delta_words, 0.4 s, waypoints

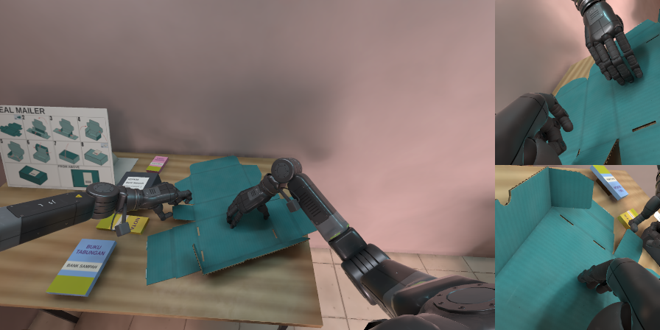R 10 597 381, -2 100 1, -97 -2 -25, 96, tips 15 -9 123, 21 106 124, 4 106 125, -13 107 122, -28 104 102. L -213 565 400, 29 94 19, -79 35 -51, 31, tips 16 -16 107, 16 -79 107, 6 -44 75, -10 -40 66, -21 -39 60. Base. Camera 612, 0 68 74, 100 -1 0

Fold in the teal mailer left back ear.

R right 1 down 10 near 1 tipright 2t501501501i500500500m500500502 L right 8 down 5 away 1 tipright 1 close 1t499499500i499501500m500500500r500500500l501500500 B500500500
